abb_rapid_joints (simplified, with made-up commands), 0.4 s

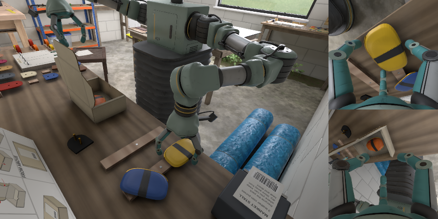R joints 111 35 -93 89 -91 97 -11, 524 -108 1031, 2 37 -93, -80 -55 -23, 73, tips 0 -44 147, 39 22 147, -39 23 147. L joints 84 70 -86 97 -126 106 82, 458 451 822, 0 0 -100, 1 100 0, 108, tips 0 62 147, 53 -31 147, -53 -31 147. Torso joints 262. Base. Camera 768 664 1242, -59 -55 -59, -71 70 6
T_ROB_R: MoveAbsJ [110.9,35.4,-92.8,89.4,-90.8,96.9,-10.9], v10, fine, tool0;
T_ROB_R: g_MoveTo 72.9;
T_ROB_R: Set_thumb [0.0,-44.3,146.7];
T_ROB_R: Set_index [38.5,22.2,146.5];
T_ROB_R: Set_middle [-38.6,22.5,146.6];
T_ROB_L: MoveAbsJ [83.7,70.0,-86.4,97.0,-126.3,106.3,82.5], v10, fine, tool0;
T_ROB_L: g_MoveTo 107.6;
T_ROB_L: Set_thumb [0.0,62.5,146.5];
T_ROB_L: Set_index [53.4,-30.8,146.9];
T_ROB_L: Set_middle [-53.1,-30.7,146.5];
Set_torso [262.1];
Set_base [0.0,0.0,0.0];

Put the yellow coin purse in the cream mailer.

T_ROB_R: g_MoveTo 73.1;
T_ROB_R: Set_thumb [0.0,-44.5,146.1];
T_ROB_R: Set_index [38.3,22.6,146.2];
T_ROB_R: Set_middle [-38.5,22.4,147.2];
T_ROB_L: MoveAbsJ [83.7,70.0,-86.4,97.2,-126.4,106.3,82.6], v10, fine, tool0;
T_ROB_L: g_MoveTo 81.0;
T_ROB_L: Set_thumb [0.0,48.7,146.5];
T_ROB_L: Set_index [41.0,-23.7,146.9];
T_ROB_L: Set_middle [-41.9,-24.6,146.5];
Set_base [0.2,0.1,0.0];
